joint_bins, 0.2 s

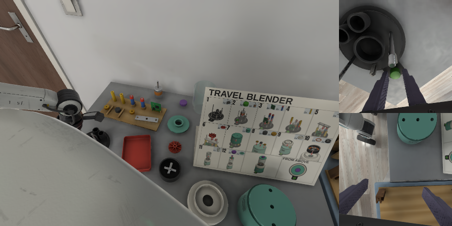R joints 52 67 -45 122 -97 105 -52, 371 -319 963, 0 0 -100, 98 18 0, 128. L joints 82 102 -124 119 -110 74 4, 143 495 788, -32 11 -94, -33 -95 0, 33. Torso joints 393. Base. Head 36 49. Camera 133 46 1359, 53 39 -75, 59 -81 0

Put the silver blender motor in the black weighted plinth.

128 128 128 128 128 128 128 255 128 130 131 130 129 131 127 65 128 128 128 128 128 128
